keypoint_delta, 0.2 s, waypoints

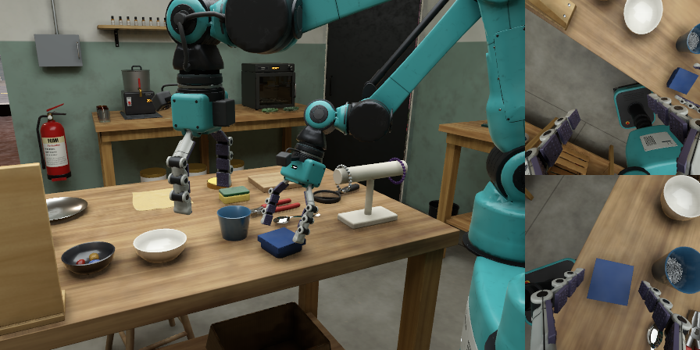R 41 367 794, -33 91 -24, -58 0 81, 99. L -88 216 581, 0 100 0, 36 0 93, 116. Camera 1295, 0 29 96, 100 0 0

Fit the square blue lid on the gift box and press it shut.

R501413501499499498499500498 L500499500501501500501501500
